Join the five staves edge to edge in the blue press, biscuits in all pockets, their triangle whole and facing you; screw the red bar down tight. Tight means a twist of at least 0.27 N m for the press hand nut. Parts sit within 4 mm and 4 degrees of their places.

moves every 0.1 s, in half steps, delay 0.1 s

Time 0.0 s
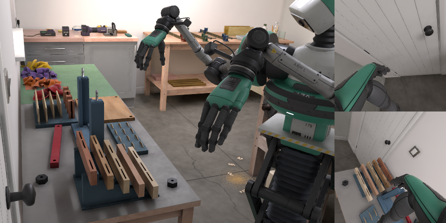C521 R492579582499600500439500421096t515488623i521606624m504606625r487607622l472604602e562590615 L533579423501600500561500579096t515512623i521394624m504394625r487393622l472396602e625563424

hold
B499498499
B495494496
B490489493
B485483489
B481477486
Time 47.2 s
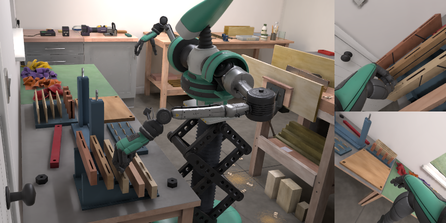C521 R476608770499600500407500464096t515488623i521606624m504606625r487607622l472604602e540626757 L474649499490599496593510536000t515453622i524447625m506448625r490457556l478459551e585593521

L500502500500500500500t500501500i499501499m500500499r500501504l501501504
L499490503t500510502i500495500m500494500r500503505l501503504
L500476504t500513502i500493500m500492500r500501505l500501504
L498466525m500493501r500500504l500500502
L498466554r500499504l501501502
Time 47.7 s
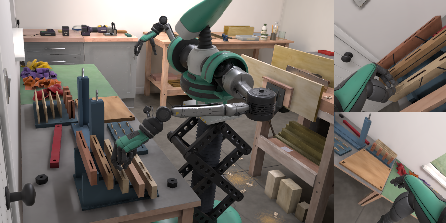C521 R475608769499600501407500464096t515488623i521606624m504606625r487607622l472604602e540626757 L474646500490599496593510536007t515463624i524441625m506442625r490459562l478461556e585593521

L497478585501500497500r500500502l501500502
L495490604501498497500r500500502
L494502615503498497500r500501501l500500501
L493510618503498497500l500500501
L493516618l500500501e469524495
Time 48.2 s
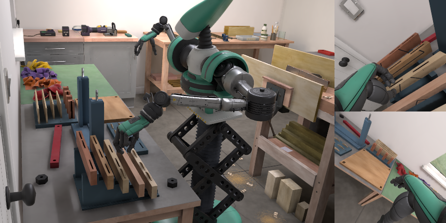C521 R475608769499600501407500464096t515488623i521606624m504606625r487607622l472604602e540626757 L473643523492600496592509537012t515466624i524439625m506440625r490460566l479461559e585593521

L494520615501500497500e456528496
L494522615500500496500
L492526616502498495500
L491530614
L490530612503500497500
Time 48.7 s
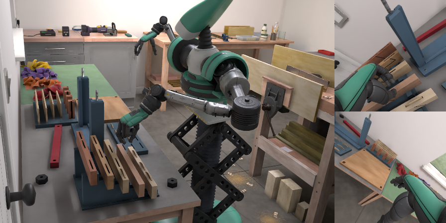C521 R475608769499600501407500464096t515488623i521606624m504606625r487607622l472604602e540626757 L472648552495600497592506539012t515466624i524439625m506440625r490460566l479461559e574601520

L490532612
L490534612503500497500
L490538612503500497500e413558536
L490538611502500495500
L490538611
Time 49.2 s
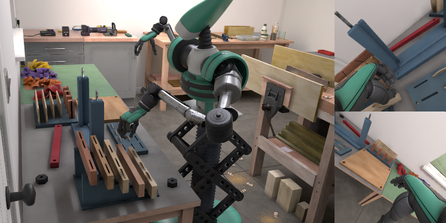C521 R475608769499600501407500464096t515488623i521606624m504606625r487607622l472604602e540626757 L470657580497600499592503539012t515466624i524439625m506440625r490460566l479461559e554616526

L490540611501500497500
L489542609501500497500
L487542605501502497500e433542570
L489540591501502497500e445530563
L493536570
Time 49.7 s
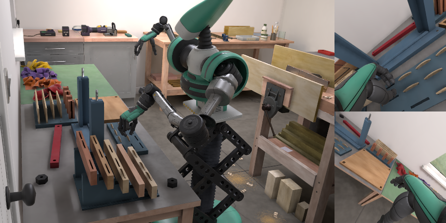C521 R475608769499600501407500464096t515488623i521606624m504606625r487607622l472604602e540626757 L467667607500600500592500538012t515466624i524439625m506440625r490460566l479461559e534630541

L495534542502500499500
L498532519
L500526504
L502514499
hold
